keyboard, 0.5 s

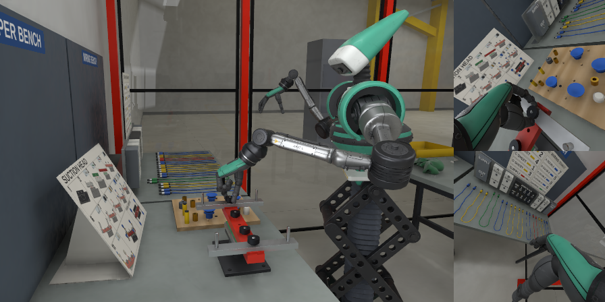R 240 159 1815, 0 100 0, -98 0 18, 96, tips 15 -12 123, 21 106 124, 4 106 125, -13 107 122, -28 104 102. L 10 351 993, -1 100 0, 96 1 -29, 6, tips 7 -32 126, 28 -62 126, 6 -43 70, -10 -41 62, -22 -40 56. Base. Camera 463, 0 20 98, 100 -1 0

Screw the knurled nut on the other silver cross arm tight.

L> z5 thumb -5 19 2 index 2 -19 3
